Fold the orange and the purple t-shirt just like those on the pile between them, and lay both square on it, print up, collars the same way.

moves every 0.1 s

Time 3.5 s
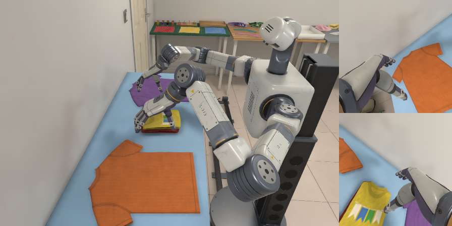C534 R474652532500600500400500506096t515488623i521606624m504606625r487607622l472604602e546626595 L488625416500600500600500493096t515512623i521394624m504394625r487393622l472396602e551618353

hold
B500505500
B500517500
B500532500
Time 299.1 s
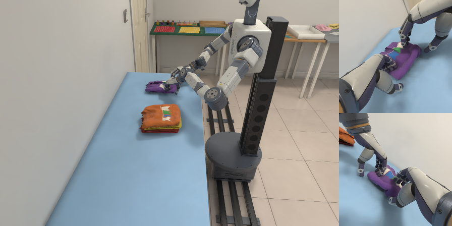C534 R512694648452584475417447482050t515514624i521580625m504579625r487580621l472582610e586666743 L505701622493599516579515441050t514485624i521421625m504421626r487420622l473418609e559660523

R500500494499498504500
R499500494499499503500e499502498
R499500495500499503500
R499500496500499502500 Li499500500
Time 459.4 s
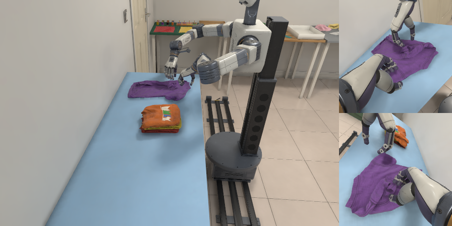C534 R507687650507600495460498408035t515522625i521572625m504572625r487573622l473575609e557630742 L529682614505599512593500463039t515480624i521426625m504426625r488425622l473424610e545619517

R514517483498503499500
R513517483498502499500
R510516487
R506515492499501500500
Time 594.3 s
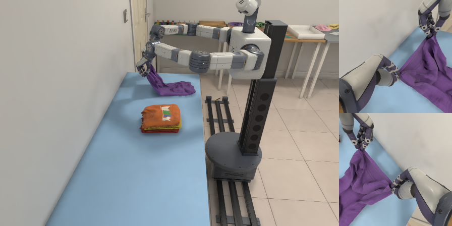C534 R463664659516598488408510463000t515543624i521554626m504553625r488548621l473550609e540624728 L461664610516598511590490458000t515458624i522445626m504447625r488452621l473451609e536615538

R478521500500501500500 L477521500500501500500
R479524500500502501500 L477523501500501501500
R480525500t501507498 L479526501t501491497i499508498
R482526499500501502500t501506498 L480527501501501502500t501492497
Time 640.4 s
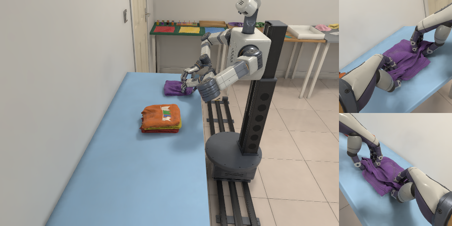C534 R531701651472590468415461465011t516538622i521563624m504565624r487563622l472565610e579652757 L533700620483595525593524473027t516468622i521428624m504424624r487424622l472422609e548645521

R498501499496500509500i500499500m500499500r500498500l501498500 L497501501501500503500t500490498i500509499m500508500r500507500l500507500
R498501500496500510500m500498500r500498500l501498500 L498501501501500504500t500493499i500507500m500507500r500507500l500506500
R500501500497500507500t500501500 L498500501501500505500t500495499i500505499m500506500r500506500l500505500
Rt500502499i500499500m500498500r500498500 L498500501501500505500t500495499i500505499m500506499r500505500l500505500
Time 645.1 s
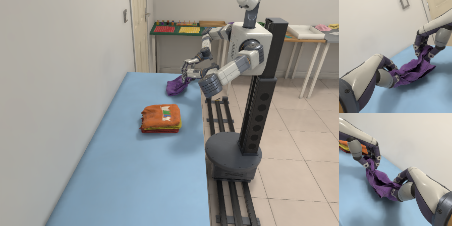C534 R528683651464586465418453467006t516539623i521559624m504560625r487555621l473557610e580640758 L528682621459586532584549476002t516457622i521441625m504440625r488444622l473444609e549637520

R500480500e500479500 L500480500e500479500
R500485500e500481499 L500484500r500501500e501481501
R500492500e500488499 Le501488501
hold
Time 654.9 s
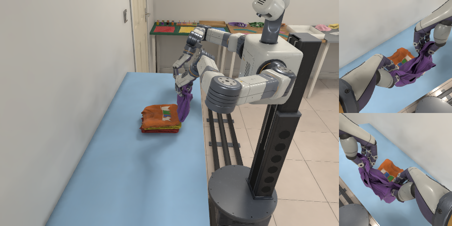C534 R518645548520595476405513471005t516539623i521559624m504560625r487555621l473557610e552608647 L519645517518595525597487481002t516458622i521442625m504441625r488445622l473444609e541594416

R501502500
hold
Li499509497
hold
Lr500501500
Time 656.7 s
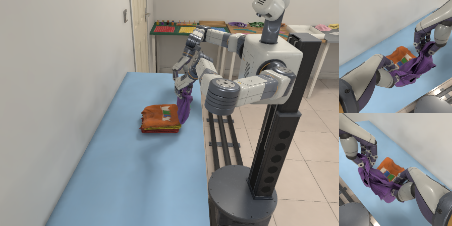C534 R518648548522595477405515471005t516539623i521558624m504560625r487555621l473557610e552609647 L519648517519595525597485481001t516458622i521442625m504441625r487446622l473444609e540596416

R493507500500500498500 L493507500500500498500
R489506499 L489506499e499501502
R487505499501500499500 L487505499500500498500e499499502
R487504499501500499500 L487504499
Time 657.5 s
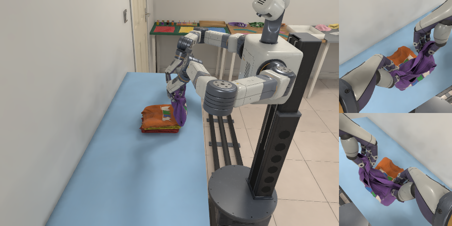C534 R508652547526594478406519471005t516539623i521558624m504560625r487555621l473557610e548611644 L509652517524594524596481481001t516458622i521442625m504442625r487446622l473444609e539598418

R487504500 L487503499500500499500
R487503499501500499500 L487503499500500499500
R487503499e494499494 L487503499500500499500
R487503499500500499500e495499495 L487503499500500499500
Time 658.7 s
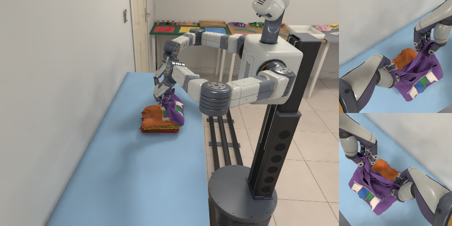C534 R493658547530593480407524472005t516539623i521558624m504560625r487555621l473557610e542612637 L494658516528593523595476481001t516458622i521442625m504442625r487446622l473444609e536601422

R494504499 L494504500
R495503500 L496503500
hold
L499500500
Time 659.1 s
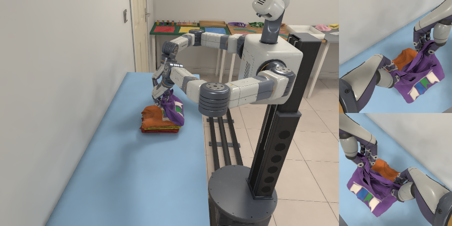C534 R491659547531593480407525472005t516539623i521558624m504560625r487555621l473557610e541613636 L493659516529593523595475481001t516458622i521442625m504442625r487446622l473444609e535602422

hold
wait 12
R498501500 L498501500
R497502500500500499500 L497502500500500499500
R494503499 L495504500
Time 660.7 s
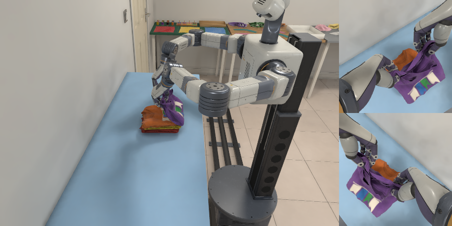C534 R491659547531593480407525472005t516539623i521558624m504560625r487555621l473557610e541613636 L492659516529593523595475481001t516458622i521442625m504442625r487446622l473444609e535602423

R492505499 L493505500500499499500
R490506500500500499500 L490506499500499499500
R489507500500501498500 L489507499500499498500
R489508500500501498500 L489508500500499498500
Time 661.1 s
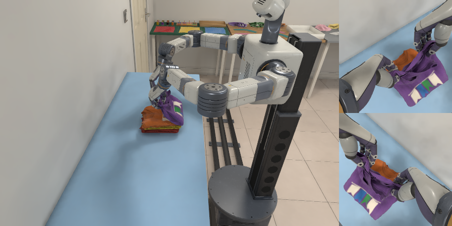C534 R487661547533592480408527472005t516539623i521558624m504560625r487555621l473557610e539614634 L489661515531592524595473482001t516458622i521442625m504442625r487446622l473444609e534604424

R489509500501501498500 L490509500500498498500
R489509500501501498500 L490509500500498498500
R490509499500501498500 L490509500500498498500
R490509500500501498500 L490509500500498497500
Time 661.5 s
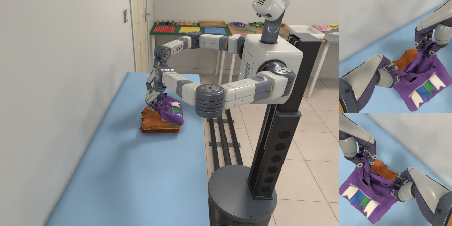C534 R483665547536591480408530474005t516539623i521558624m504560625r487555621l473557610e537616631 L485665515533591525594470485001t516458622i521442625m504442625r487446622l473444609e533606427

R490509500500501497500 L491510500500498497500
R490510500500501497500 L491510500500498497500
R490511500500501497500 L491511499500498497500
R491511500500501497500 L491511500500498497500
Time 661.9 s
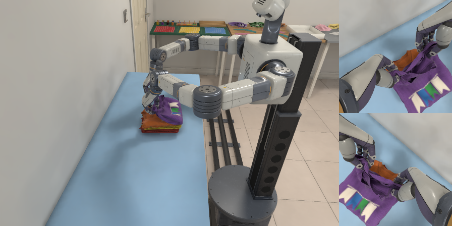C534 R479669547539590479409534475005t516539623i521558624m504560625r487555621l473557610e535618628 L481669515536590526593466487001t516458622i521442625m504442625r487446622l473444609e531609429

R491511500500502497500 L492511500500498497500
R492511501501502497500 L492511500500498497500
R493511500501501497500 L493511500500498497500e497505507
R493510500500501497500 L494510500501498497500e498503505
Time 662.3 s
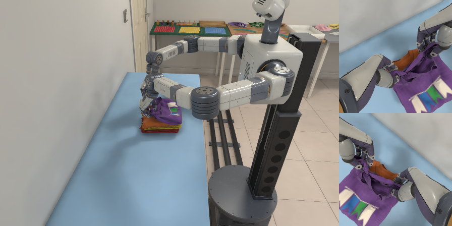C534 R476674547543588479411538477005t516539623i521558624m504560625r487555621l473557610e533620624 L478674516540588527592462490001t516458622i521443625m504442625r487446622l473444609e530611432

R494509500500501498500 L494509500500498498500
R495508500501501498500 L495508500500499498500
R496507500 L497507500500499498500
R497505500500500499500 L498506499
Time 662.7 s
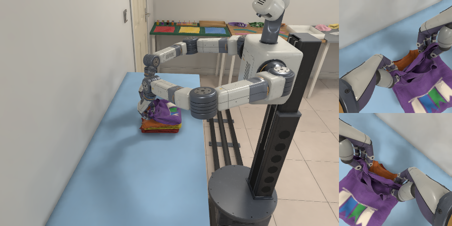C534 R474677547546587479412541478005t516539623i521558624m504560625r487555621l473557610e532621622 L476677516542586528591459491001t516458622i521443625m504442625r487446622l473444609e529613434

R499503500500500499500 L498504499
R499501500
hold
R500500500
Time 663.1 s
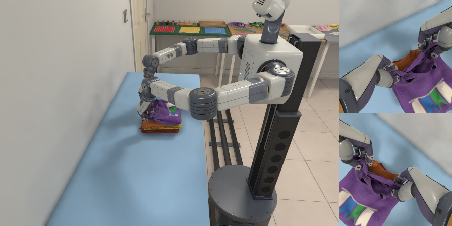C534 R473678547546586479412542478005t516539623i521558624m504560625r487555621l473557610e531622621 L475678515542586528591458492001t516458622i521443625m504442625r487446622l473444609e529613435

L500500500500500499500
hold
hold
hold
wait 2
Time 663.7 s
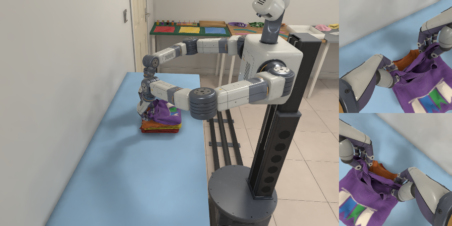C534 R473678547546586479412542478005t516539623i521558624m504560625r487555621l473557610e531622621 L475678515543586528590458492001t516458622i521443625m504442625r487446622l473444609e529614435

R500500500499500502500 L500500500500500502500
R499500500499500504500t500501500i499500500m501500500r500503500l500503500 L500500500500500505500t501493497i500504498m500503498r500498500l499497500
R499500500499500507500t499495501i500503501m500502501r500507500l500506500 L499499500500500508500t500504500i500498500m500498499r500493500l499493500
R498499499498500509500t499489501i500507501m500506500r500509500l500509500 L497499501500500510500t500511502i500494501m500495500r500490500l500490500
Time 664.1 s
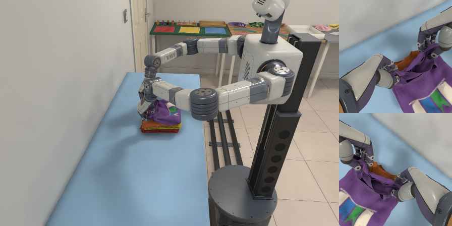C534 R473678546540589478409535478010t515536624i521560625m504561625r487560621l472561610e532622623 L475678515536589528593465492005t516461623i521441625m504440625r487441622l472440609e529613433

R497500500498500511500t499489501i500507501m500506500r500509500l500509500 L496500501500500511500t499514502i500491501m500492500r500490500l500490500
R495500500498499512500e506499510 L496500500500500511500t499512502
R494501500499499512500t500495500i500504500m500504500r500505500l500505500 L495500499500500511500t500508500i500494500m500494500r500494500l500494500
R494500499499500511500t500495500i500505500m500505500r500505500l500505500 L494500499500501511500i500496500r500495500l500495500
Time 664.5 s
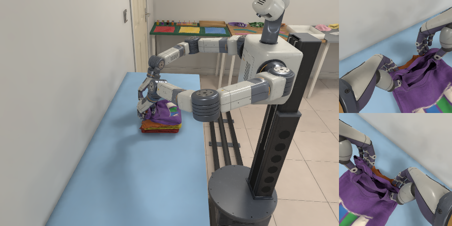C534 R470678546525594476405519476027t515526624i521568625m504568625r487568621l472570610e535622627 L472678515521594528598480491028t515475624i521432625m504432625r487432622l472430609e531613431

R493500499498500510500 L493500500500501511500t500503500i500496500m500497500l500496500
R492500500499500510500t500496500i500504500m500504500r500504500l500504500 L492500500499500510500t500504500i500496500m500496500r500496500l500496500e501498498
R492500501499500509500m500502500 L492500499499500509500t500503500
R493500500500500508500t500497500i500502500m500502500r500502500l500503500 L492500499499500508500t500503500i500498500r500497500l500497500
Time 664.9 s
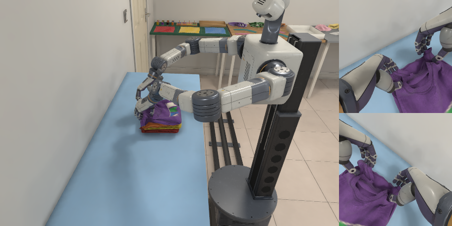C534 R466678546512596475403506476036t514522624i521572625m504572625r487573621l472575610e537623629 L469678515508596527599494491036t515478624i521428625m504428625r487427622l472425609e531613430

R493500500500500507500 L494500498499500507500
R494499500500500507500 L494499499499500506500
R495499501500500505500 L495499499499500505500
R497499500500500503500 L497500500500500503500
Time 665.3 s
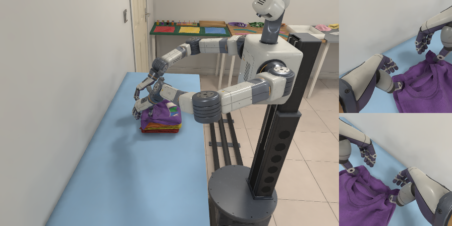C534 R464678546505597475403499476038t514520624i521573626m504573625r487574621l472576610e537624629 L466678515501597526600501491037t515480624i521427625m504427625r487426622l472424609e531614429

R498500500 L499500500500500502500
hold
hold
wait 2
R500498500500500501500 L500498500
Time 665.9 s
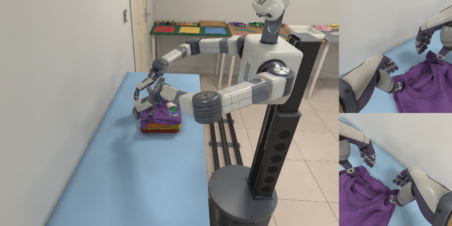C534 R463678546504597475403498476038t514520624i521573626m504573625r487574621l472576610e537625629 L466678515500597526600503491037t515480624i521427625m504427625r487426622l472424609e532614429

R500495500 L500495500
R501492501499500501500 L500492500500500501500
R501490501499500502500 L500490500500500502500
R501489501 L501489499500500502500
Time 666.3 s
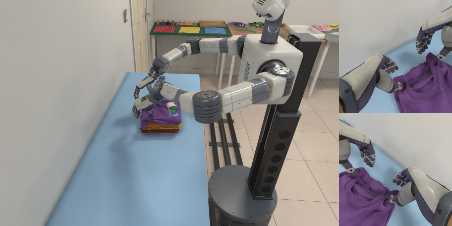C534 R463675547502597474403496476038t514520624i521573626m504573625r487574621l472576610e538624630 L466675515498597526599504491037t515480624i521427625m504427625r487426622l472424609e532613429

R501488500500500502500 L502488499500500502500
R503488501499500503500 L503488499500500503500e503493494
R506488502499500503500 L505488499500500503500e503494494
R509488503500500503500 L509488499500500503500e503492494
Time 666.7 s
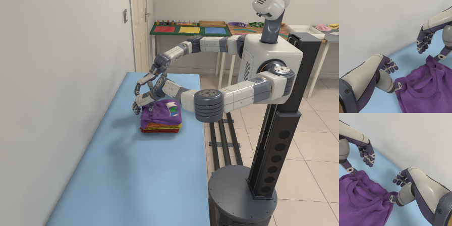C534 R465670547498596473403492476038t514520624i521573626m504573625r487574621l472576610e539622633 L467670514495596526599508491037t515480624i521427625m504427625r487426622l472424609e533611427

R510489502500500503500 L511489499500500503500e504496493
R510489502500500503500 L511490499500500503500e504497493
R510492502500500502500 L511493498e503498495
R509495501500500502500 L509495499499500502500e502498497
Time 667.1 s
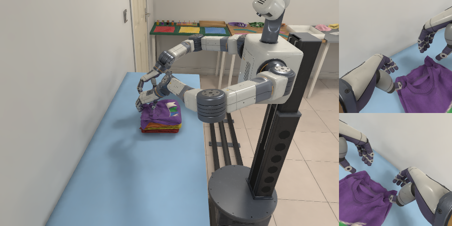C534 R469666548495596474404488476038t514520624i521573626m504573625r487574621l472576610e542621636 L471666514491596526599512491037t515480624i521427625m504427625r487426622l472424609e534609424

R506496501 L506495500e501496498
R503498501 Le501497498
hold
R500500500
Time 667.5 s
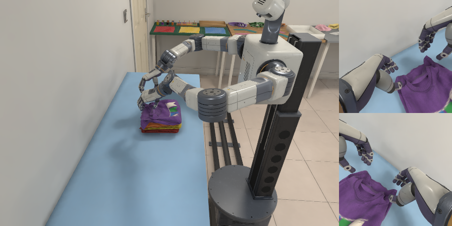C534 R470665548493596473404487476038t514520624i521573626m504573625r487574621l472576610e543621637 L473665514489596525599513491037t515480624i521427625m504427625r487426622l472424609e535608423

hold
hold
L497501498
L493502496
L489504494500500501500
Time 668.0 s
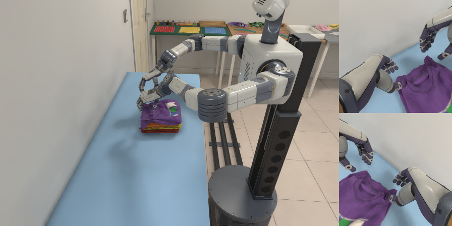C534 R470665548493596473404487476038t514520624i521573626m504573625r487574621l472576610e543621637 L472665513490596525599513491037t515480624i521427625m504427625r487426622l472424609e535608423

L487506493500501501500
L486507493499501502500
L486508493499501502500
L488510495
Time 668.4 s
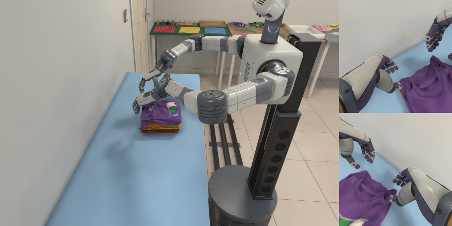C534 R470665548493596474404487476038t514520624i521573626m504573625r487574621l472576610e543621637 L466668510488596524598515489037t515480624i521427625m504427625r487426622l472424609e535610423

L490511496500501501500
L492512497500502502500
L493513498
L495513499
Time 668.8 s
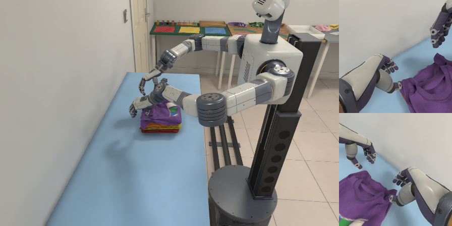C534 R470665548493596474404487476038t514520624i521573626m504573625r487574621l472576610e543621637 L463672509487596524598517487037t515480624i521427625m504427625r487426622l472424609e535613424

L497513500499500501500
L498511501e498504504
L499510502
L500507503
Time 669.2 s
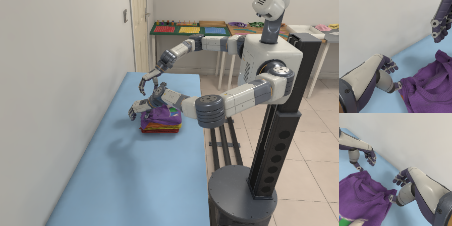C534 R470665548493596474404487476038t514520624i521573626m504573625r487574621l472576610e543621637 L461678509486596523598518487037t515480624i521427625m504427625r487426622l472424609e534615425

L501506503
L500503505
L500502507
L501501509
